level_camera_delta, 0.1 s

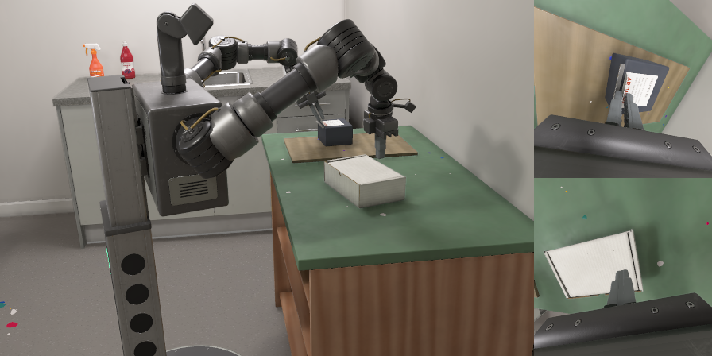R 305 505 1506, 6 99 15, 35 12 -93, 0. L 184 538 2073, 42 91 7, 90 -42 14, 6. Base. Camera 652, -1 35 94, 100 4 0

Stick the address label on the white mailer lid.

R500499500500500500500 L498501499500500500494 B500500500
